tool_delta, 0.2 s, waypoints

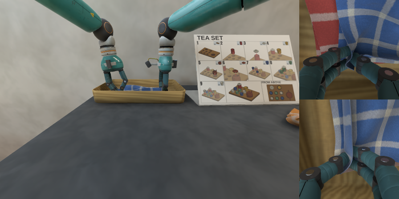R 64 141 439, 0 100 3, -1 -3 100, 0, tips 0 -7 146, 12 4 147, -12 3 147. L -141 139 440, 14 99 0, 99 -14 2, 0, tips 0 9 147, 12 -4 147, -12 -4 148. Base. Head 0 23. Camera 975, 0 39 92, 100 0 0

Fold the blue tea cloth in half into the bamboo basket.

R499498499498500499500t500512494i500490496m500489495 L500499500t500486493i500510495m500511495 B500500500 E500500
